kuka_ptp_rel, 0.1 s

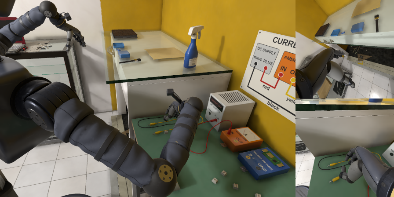R joints 7 62 1 94 98 -66 -1, 495 -382 85, -11 55 -83, 98 19 0, 11, tips 17 29 107, 18 65 108, 7 44 74, -10 40 66, -21 40 59. L joints 100 49 -67 108 74 -97 54, 538 206 339, 0 0 -100, -100 0 0, 96, tips 15 12 123, 21 -106 124, 4 -106 125, -13 -107 122, -28 -104 102. Torso joints 702. Camera -150 -615 599, 76 39 -52, 47 -88 2

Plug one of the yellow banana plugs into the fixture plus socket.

R: PTP_REL {A1 4.75, A2 -2.01, A3 -3.82, A4 -2.16, A5 0.33, A6 -4.14, A7 -4.93}
R: GRIP(10.3)
